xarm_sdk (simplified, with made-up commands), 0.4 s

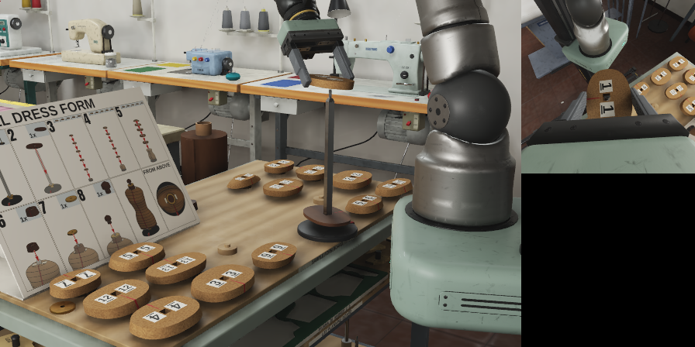R 269 -230 310, -41 58 -71, 82 57 -1, 78. Base. Camera 147 1045 492, 18 -94 -27, -98 -19 -1
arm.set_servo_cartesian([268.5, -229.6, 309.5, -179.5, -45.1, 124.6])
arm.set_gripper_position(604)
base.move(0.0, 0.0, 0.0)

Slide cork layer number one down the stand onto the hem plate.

arm.set_servo_cartesian([265.8, -227.1, 297.8, -172.5, -44.6, 119.7])
arm.set_gripper_position(545)
